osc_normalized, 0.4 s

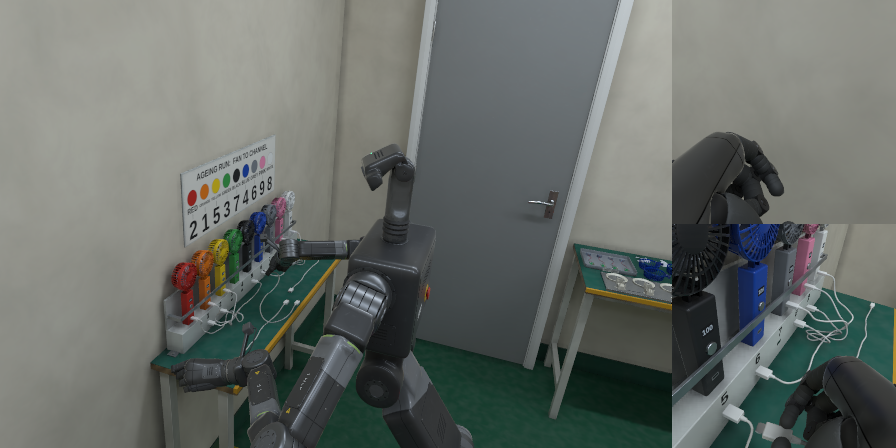R 532 -421 109, 49 4 -87, 13 -99 2, 2, tips 18 34 106, 19 57 108, 7 45 64, -10 42 58, -21 41 52. L 440 245 161, 67 -33 -66, -67 -66 -34, 12, tips 17 -28 107, 17 -66 108, 7 -43 74, -10 -41 66, -21 -39 59. Base. Camera -191 1113 1023, 27 -88 -38, -95 -32 7

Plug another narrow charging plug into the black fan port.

[0.213, -0.168, -0.091, 0.006, -0.003, -0.255, 1.00, -0.002, 0.024, -0.013, 0.001, -0.013, -0.006, 0.000, 0.000, 0.000, 0.000, 0.000, 0.000, 0.000, 0.000, 0.000, 0.000, 0.000, 0.000, 0.000, 0.000, 0.000, 0.75, 0.000, 0.000, 0.000, 0.000, 0.000, 0.000, 0.000, 0.000, 0.000, 0.000, 0.000, 0.000, 0.000, 0.000, 0.000, 0.000, 0.000, 0.000]
